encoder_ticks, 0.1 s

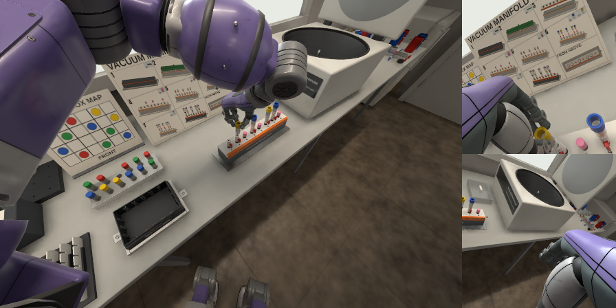R joints 48 77 33 131 90 -108 35, 358 -352 1114, 0 0 -100, 100 0 0, 96, tips 15 -12 123, 21 106 124, 4 106 125, -13 107 122. L joints 134 14 -112 97 79 -101 146, 524 67 914, 3 0 -100, -42 -91 -2, 11, tips 15 -32 124, 25 -58 126, 6 -58 125, -11 -43 55. Torso joints 374. Base. Head 12 54. Camera 175 15 1243, 57 12 -81, 21 -98 0
2597,2926,2429,3538,3068,816,2448,96,15,-12,123,21,106,124,4,106,125,-13,107,122,3573,2204,776,3153,2946,897,3714,11,15,-32,124,25,-58,126,6,-58,125,-11,-43,55,374,0,0,2048,2184,2666

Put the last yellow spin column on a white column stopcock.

2597,2927,2428,3538,3068,817,2448,96,15,-12,123,21,106,124,4,106,125,-13,107,122,3564,2202,765,3162,2924,903,3737,0,16,-42,121,23,-51,124,6,-53,123,-10,-43,56,374,0,0,2048,2185,2665
